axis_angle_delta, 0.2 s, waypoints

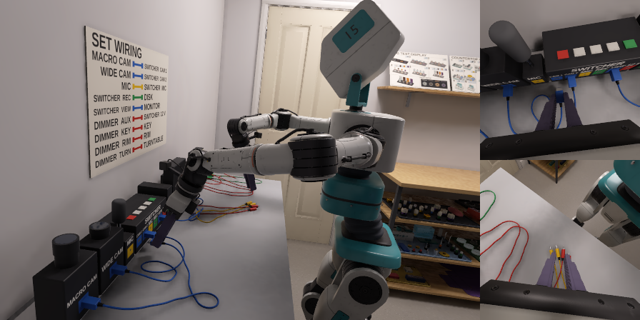R 412 -17 94, -25 -23 -94, -66 75 0, 22. L 545 445 49, 41 9 -91, 20 -98 0, 19. Base. Camera 146 1069 468, 28 -93 -23, -95 -31 9

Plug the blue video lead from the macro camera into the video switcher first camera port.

right position: -1.6 0.1 -1.2; rotation: 0.00 0.00 1.00 2.0
left position: 0.0 0.0 0.1; gripper: 0.0
base: 0.0 0.0 0.0
